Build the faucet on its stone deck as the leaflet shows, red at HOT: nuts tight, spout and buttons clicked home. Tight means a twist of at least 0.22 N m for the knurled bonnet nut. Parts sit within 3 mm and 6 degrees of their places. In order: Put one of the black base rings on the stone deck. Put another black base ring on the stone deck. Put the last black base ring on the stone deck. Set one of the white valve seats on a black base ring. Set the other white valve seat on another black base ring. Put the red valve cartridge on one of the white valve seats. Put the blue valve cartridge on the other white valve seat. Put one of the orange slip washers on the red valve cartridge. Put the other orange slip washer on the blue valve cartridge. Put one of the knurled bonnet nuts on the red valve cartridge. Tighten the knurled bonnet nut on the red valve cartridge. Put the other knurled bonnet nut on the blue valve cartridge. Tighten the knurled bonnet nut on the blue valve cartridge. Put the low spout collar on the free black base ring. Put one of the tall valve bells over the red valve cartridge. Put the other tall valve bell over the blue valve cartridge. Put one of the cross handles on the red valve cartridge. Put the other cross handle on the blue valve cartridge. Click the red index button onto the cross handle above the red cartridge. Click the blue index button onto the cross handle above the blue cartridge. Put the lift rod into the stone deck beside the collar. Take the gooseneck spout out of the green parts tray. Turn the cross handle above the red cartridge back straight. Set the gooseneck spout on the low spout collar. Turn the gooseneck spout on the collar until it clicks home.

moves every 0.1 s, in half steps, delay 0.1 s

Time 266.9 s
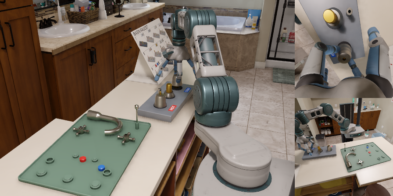C526 R533626572500600500495500600037t500472656i597500656m500528656r403500656e543550502

R500520500
R500512500
hold
hold
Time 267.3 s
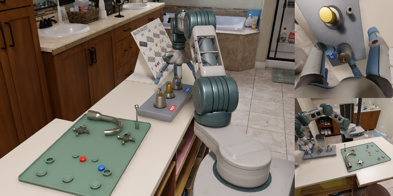C526 R533629572500600500495500600037t500472656i597500656m500528656r403500656e542550502

hold
R500500500t500507498m500487495
Rt500502499m500495498
Rt500499500m500501500
Rt500497500m500503500
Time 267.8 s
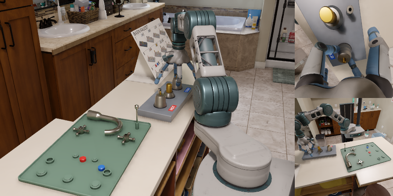C526 R533629572500600500495500600039t500471656i597500656m500529656r403500656e542550502

Rt500496500m500505500
Rt500496500
Rt500497500i506500497m500504500r494500497
Rt500497501i515500491m500504501r485500492
R500498500t500497501i519500488r485500491
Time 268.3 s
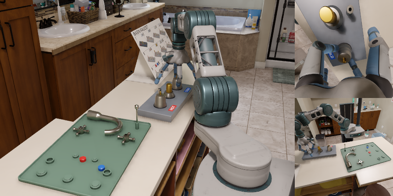C526 R533629572500600500495500600048t500467656i598500656m500533656r402500656e542550502

R500482500t500497501i517500488m500503501r486500491
R497464496i512500491r487500491
R486442488500498500500i508500494r489500491
R469432472500496500500i505500496r492500493
